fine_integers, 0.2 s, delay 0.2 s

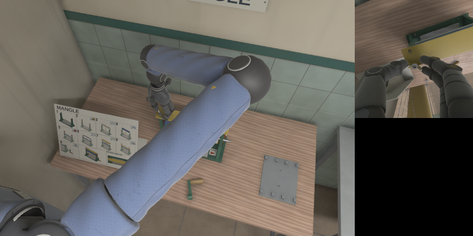R 746 -160 1041, 0 0 -100, -31 -95 0, 31, tips 0 -27 176, 15 23 176, -15 31 178. Base. Camera 104 -502 2125, 49 20 -85, 34 -94 -2
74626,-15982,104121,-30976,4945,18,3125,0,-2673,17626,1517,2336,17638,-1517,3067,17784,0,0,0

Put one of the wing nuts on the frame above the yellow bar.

74601,-16153,103527,-30026,9235,48,1602,0,-2087,17391,1517,2303,17627,-1517,2316,17582,1,4,3
